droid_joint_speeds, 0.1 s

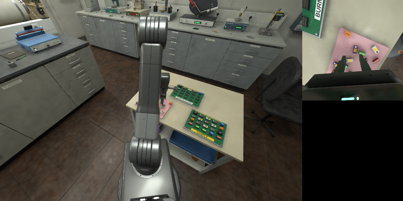R joints 11 47 96 -1 36 91, 497 -154 64, 0 -1 -100, -98 20 0, 41. Torso joints 408. Base. Camera -90 -8 737, 66 -6 -75, -9 -100 0

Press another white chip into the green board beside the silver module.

[-0.05, 0.04, 0.10, -0.03, -0.13, 0.00, 0.63, 0.000, 0.000, 0.000, 0.00]
